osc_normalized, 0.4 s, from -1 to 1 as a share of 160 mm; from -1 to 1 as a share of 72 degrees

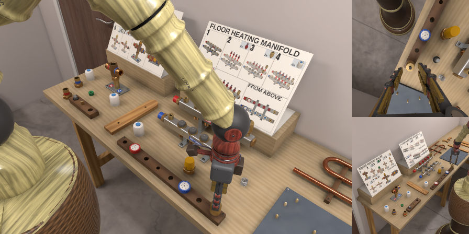R 233 -505 108, 0 0 -100, 99 12 0, 47. Base. Camera -201 -558 760, 70 29 -65, 38 -92 0

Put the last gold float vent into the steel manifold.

[0.002, -0.011, -0.248, 0.000, 0.000, 0.000, 0.29, 0.000, 0.000, 0.000]
